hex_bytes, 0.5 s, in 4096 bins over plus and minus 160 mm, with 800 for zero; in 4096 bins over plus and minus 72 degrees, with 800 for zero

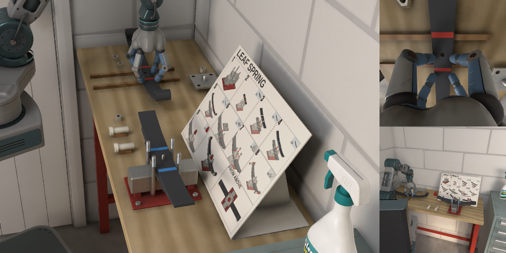R -93 879 1595, -1 100 -1, 87 1 -49, 53, tips 0 -36 156, 35 0 157, 0 35 157, -36 0 156. Base. Camera 913, 3 56 83, 100 -5 0

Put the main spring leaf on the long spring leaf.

7108AF61C800800800C2D800800800800800800800800800800800800800800800
